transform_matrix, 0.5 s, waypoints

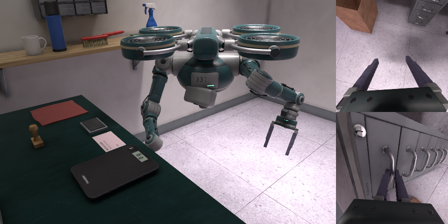R 527 -311 32, 63 -52 -58, -41 41 -82, 15. L 261 316 89, 41 -30 -86, -47 -88 9, 80. Camera 1268 18 715, -90 -15 -42, -15 99 -3
right matrix: -0.658 -0.407 0.634 0.527 -0.752 0.409 -0.517 -0.311 -0.049 -0.816 -0.575 0.032; gripper: 0.015
left matrix: 0.785 -0.466 0.407 0.261 -0.366 -0.880 -0.303 0.316 0.499 0.089 -0.862 0.089; gripper: 0.080

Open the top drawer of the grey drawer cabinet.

right matrix: -0.658 -0.407 0.634 0.523 -0.752 0.409 -0.517 -0.306 -0.049 -0.817 -0.575 0.032; gripper: 0.000
left matrix: 0.785 -0.466 0.407 0.261 -0.366 -0.880 -0.303 0.316 0.499 0.089 -0.862 0.088
